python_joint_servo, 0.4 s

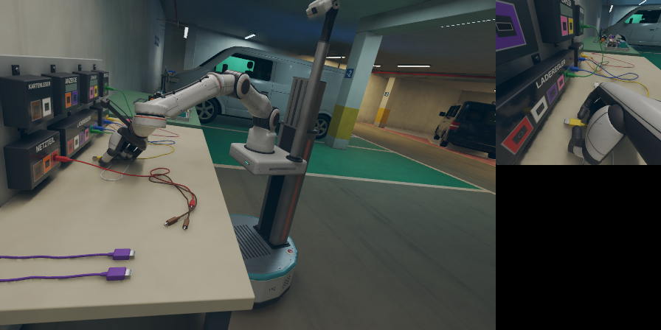R joints -30 61 51 -78 99 130, 804 186 850, 52 -15 -84, -28 -96 0, 8, tips 24 46 155, 25 88 156, 9 63 100, -14 58 89, -30 56 83. Torso joints 448. Base. Camera 827 1142 1210, -50 -80 -31, -86 47 18
arm.servo_j([-0.515, 1.059, 0.895, -1.355, 1.728, 2.266])
arm.gripper.move(0.008)
arm.move_thumb(0.024, 0.046, 0.155)
arm.move_index(0.025, 0.088, 0.156)
arm.move_middle(0.009, 0.063, 0.100)
arm.move_ring(-0.014, 0.058, 0.089)
arm.move_little(-0.030, 0.056, 0.083)
torso.move(0.448)
base.move(0.000, 0.000, 0.000)

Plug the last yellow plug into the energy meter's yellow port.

arm.servo_j([-0.514, 1.063, 0.887, -1.356, 1.731, 2.260])
arm.move_thumb(0.024, 0.045, 0.155)
arm.move_index(0.025, 0.088, 0.157)
arm.move_middle(0.009, 0.062, 0.105)
arm.move_ring(-0.014, 0.057, 0.093)
arm.move_little(-0.030, 0.056, 0.084)
